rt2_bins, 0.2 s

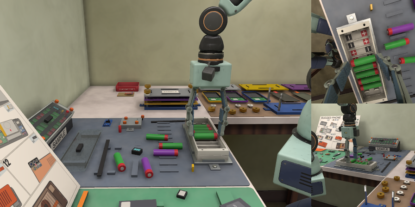R 291 140 879, 0 0 -100, 75 66 0, 71. Base. Camera -9 705 1146, 62 -72 -30, -76 -65 0

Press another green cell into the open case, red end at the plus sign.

0 128 128 134 128 128 128 124 128 128 128
